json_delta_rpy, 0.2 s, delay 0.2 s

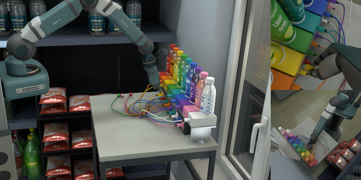R 696 -72 113, 54 46 -71, -32 -67 -67, 2, tips 16 34 125, 16 57 127, 6 45 62. Base. Camera -174 -1384 752, 45 80 -39, 87 -48 1

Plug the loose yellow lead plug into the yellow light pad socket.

{"arm": {"position": {"x": 4.1, "y": -1.2, "z": -0.3}, "rotation": {"roll": 0.1, "pitch": 0.1, "yaw": -0.2}, "grip": 0.00}}
